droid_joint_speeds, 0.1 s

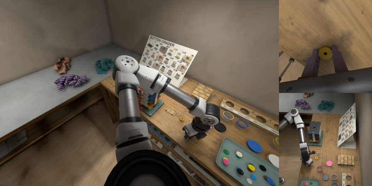R joints -26 103 104 134 90 71 -131, 513 -213 14, 0 0 -100, 43 -90 0, 27. Torso joints 603. Base. Head 10 47. Camera 248 13 594, 67 11 -73, 17 -99 0

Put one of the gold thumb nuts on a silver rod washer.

[-0.22, 0.10, -0.38, 0.06, -0.32, 0.20, 0.04, 1.00, -0.004, 0.000, 0.000, 0.00, 0.00, 0.00]
